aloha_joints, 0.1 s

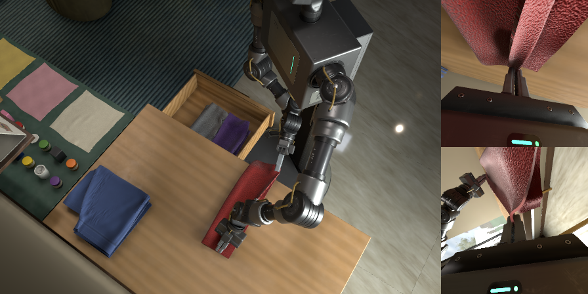R joints 10 -6 -117 74 58 -25 -65, 209 225 833, 60 71 -36, -29 -22 -93, 3. L joints 67 49 -122 88 -14 -45 -33, 562 448 833, 58 24 -78, -50 86 -11, 4. Torso joints 876. Base. Camera 667 834 2482, -15 -43 -89, -93 37 -3
[1.178, 0.855, -2.137, 1.534, -0.239, -0.783, -0.584, 0.04, 0.183, -0.111, -2.037, 1.294, 1.009, -0.436, -1.139, 0.03, 0.876, 0.000, 0.000, 0.000]

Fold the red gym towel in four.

[1.162, 0.853, -2.141, 1.518, -0.209, -0.775, -0.601, 0.00, 0.189, -0.120, -2.058, 1.261, 1.004, -0.429, -1.176, 0.02, 0.876, 0.000, 0.000, 0.000]
